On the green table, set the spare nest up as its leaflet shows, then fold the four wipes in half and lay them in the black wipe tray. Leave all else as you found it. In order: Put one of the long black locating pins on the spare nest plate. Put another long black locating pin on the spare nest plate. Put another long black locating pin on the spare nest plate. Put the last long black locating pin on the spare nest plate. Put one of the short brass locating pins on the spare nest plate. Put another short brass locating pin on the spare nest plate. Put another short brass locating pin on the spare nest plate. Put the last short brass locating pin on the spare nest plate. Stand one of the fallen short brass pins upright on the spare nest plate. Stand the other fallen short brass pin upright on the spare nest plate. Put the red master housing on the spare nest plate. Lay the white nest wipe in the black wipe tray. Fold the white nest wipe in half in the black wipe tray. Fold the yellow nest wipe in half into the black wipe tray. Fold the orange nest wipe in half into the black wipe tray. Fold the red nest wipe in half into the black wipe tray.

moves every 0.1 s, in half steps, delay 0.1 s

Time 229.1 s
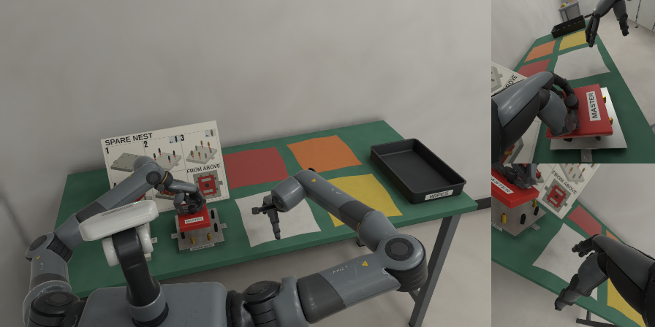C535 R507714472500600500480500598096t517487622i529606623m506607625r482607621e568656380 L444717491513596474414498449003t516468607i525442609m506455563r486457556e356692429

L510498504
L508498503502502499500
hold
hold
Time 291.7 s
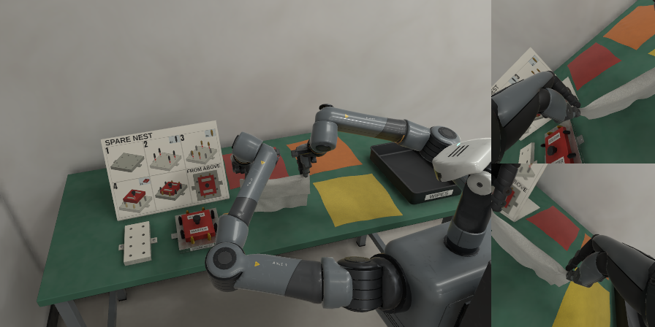C535 R537694510500600500477500597000t515538624i524551625m506545565r487542558e632659489 L489695505500600500523500403000t516463624i524449625m506456566r487458558e478675397

hold
hold
hold
hold
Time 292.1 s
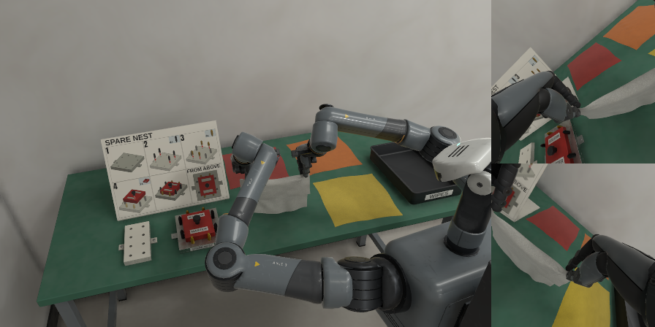C535 R537694510500600500477500597000t515538624i524551625m506545565r487542558e632659489 L489695505500600500523500403000t516463624i524449625m506456566r487458558e478675397

hold
hold
hold
hold
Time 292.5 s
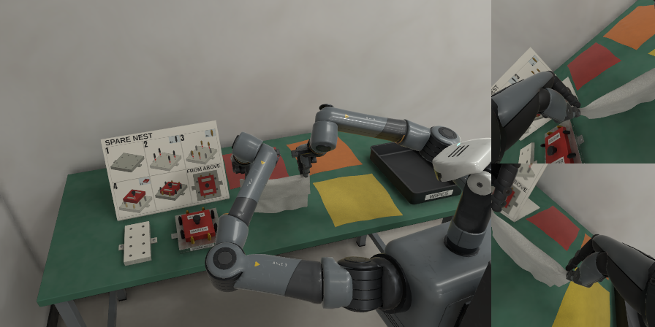C535 R537694510500600500477500597000t515538624i524551625m506545565r487542558e632659489 L489695505500600500523500403000t516463624i524449625m506456566r487458558e478675397

hold
hold
hold
hold
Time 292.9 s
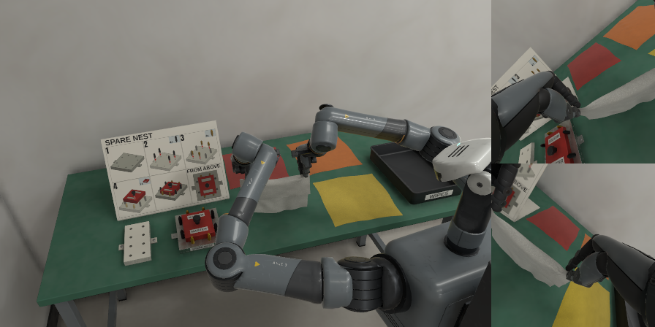C535 R537694510500600500477500597000t515538624i524551625m506545565r487542558e632659489 L489695505500600500523500403000t516463624i524449625m506456566r487458558e478675397

hold
R500494500 L503496501
R500488500 L503490501
R503480501 L503480501
R504474500 L504472500
R508466499 L504464500500502500500
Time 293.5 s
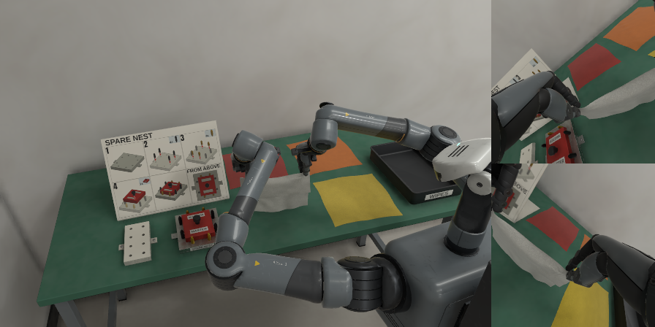C535 R537691511500600500477500597000t515538624i524551625m506545565r487542558e632657488 L489692506500600500523500403000t516463624i524449625m506456566r487458558e479674398

R511462495498504501500 L506464500499504498500
R513468486500510500500 L511470500500510500500
R517478473500516500500 L514478498500518500500
R520486465500522500500 L518484497500522500500
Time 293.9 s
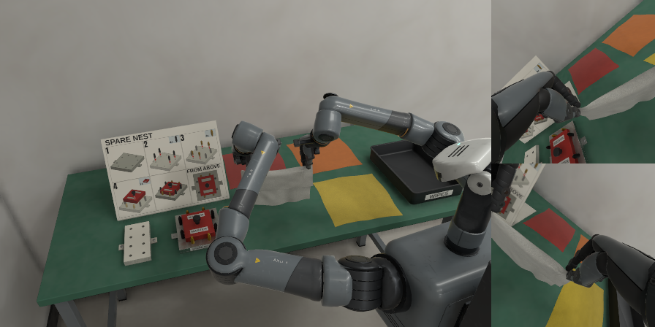C535 R540684508500600500482500598000t515538624i524551625m506545565r487542558e633653487 L491685506500600500518500402000t516463624i524449625m506456566r487458558e479672400

R521490463500526500500 L520488496500524500500
R520492461499526498500e495472489 L523490497500526500500
R520492459499526498500e494462485 L523490497500526500500
R520490459500526500500e493462483 L524492496500526500500
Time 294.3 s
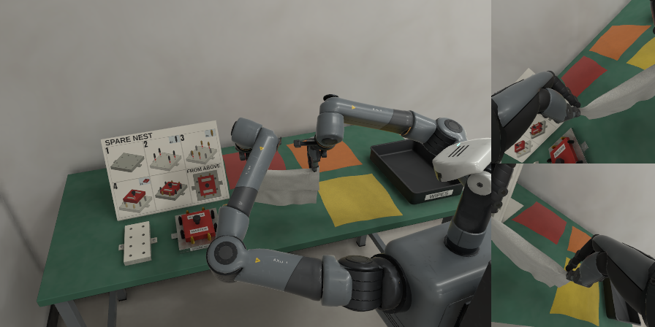C535 R543683501500600500498500600000t515538624i524551625m506545565r487542558e632650486 L495683505500600500501500400000t516463624i524449625m506456566r487458558e479672400

R520490459500526500500e495464483 L524492496499528498500
R519490462500526500500e494464481 L525492498499526498500
R517490463499526498500e491466480 L527490497500526500500
R516492461497526499500e489468479 L527492497500526500500
